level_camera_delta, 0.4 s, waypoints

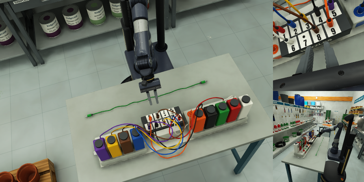R -31 1294 768, 17 76 -62, -98 8 -18, 24. Base. Camera 1443, -8 83 54, 100 10 0

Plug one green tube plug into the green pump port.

R530500560535529480500 B500500500
